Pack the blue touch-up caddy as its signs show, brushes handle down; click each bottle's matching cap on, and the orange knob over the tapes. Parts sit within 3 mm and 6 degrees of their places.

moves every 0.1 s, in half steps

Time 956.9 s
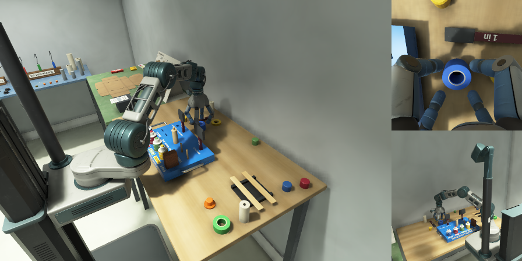C532 R494655521500600500597500477067t500457658i543500658m500543658r456500658e462567460

R500534500
R500518500500498500500
hold
R500500500500500500500
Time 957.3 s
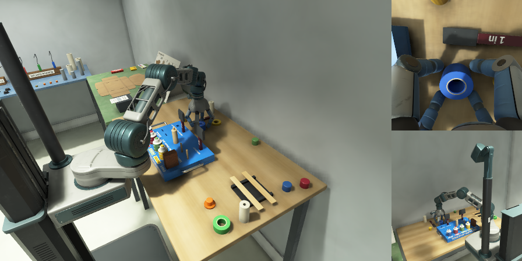C532 R494659521500600500598500478067t500457658i543500658m500543658r456500658e463569461

Rt500506500i494500500m500493500r507500500
Rt500502499i497500499m500497499r503500499
Rt500507498i490500497m500489497r511500497
Rt500505500i495500500m500495500r505500500
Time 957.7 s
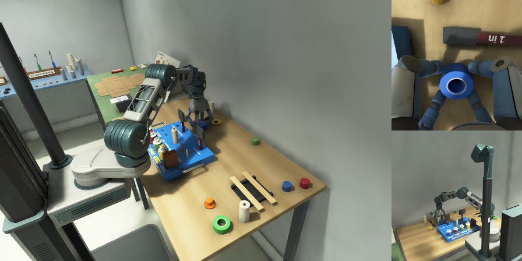C532 R494659521500600500598500478058t500461657i538500657m500538657r462500657e463569461

Rt500503501i497500501
Rt500499501i501500501m500500501r500500501
Rt500505498i491500497m500491497r509500497
Rt500511496i482500493m500482493r518500493
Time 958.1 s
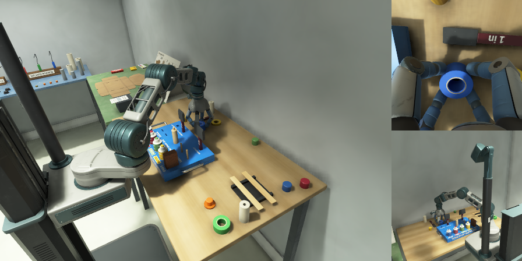C532 R494659521500600500598500478052t500463657i536500657m500534657r465500657e463569461

R500498500t500513495i479500491m500479491r521500491
R500486500i480500492r520500492
R500474500
R500460500
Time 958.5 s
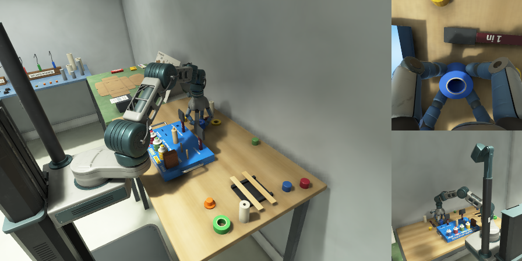C532 R494656521500600500598500478049t500465656i534500656m500533656r466500656e462568460

R500456500
R500470500
R500488500
hold
